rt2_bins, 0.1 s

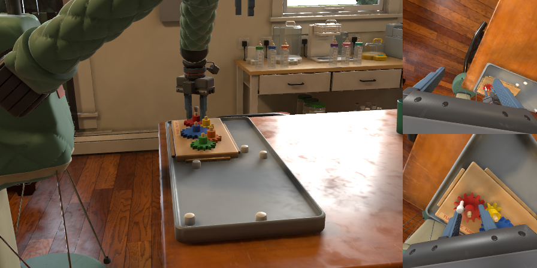R 553 -112 70, 0 0 -100, 68 -73 0, 40. L 786 89 367, 0 0 -100, 0 -100 0, 110. Camera 253 -1308 420, 24 92 -32, 96 -26 -3

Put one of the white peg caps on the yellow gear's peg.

0 130 123 137 128 128 123 162 128 128 128 128 128 128 0
